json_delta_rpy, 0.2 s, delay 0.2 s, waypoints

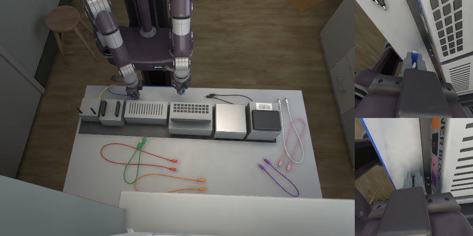R 305 -35 39, 2 3 -100, 100 0 2, 9. L 299 198 91, 1 -2 -100, 79 -62 2, 15. Base. Camera 918 227 1139, -41 -4 -91, -4 100 -2

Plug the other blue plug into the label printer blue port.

{"right": {"position": {"x": -1.4, "y": 2.4, "z": 20.9}, "rotation": {"roll": 4.1, "pitch": -0.2, "yaw": -7.7}, "grip": 0.00}, "left": {"position": {"x": 1.2, "y": 15.8, "z": -1.8}, "rotation": {"roll": 0.5, "pitch": 0.1, "yaw": -9.8}, "grip": 0.09}, "base": {"forward": 0.4, "left": -0.2, "turn_left": 0.0}}
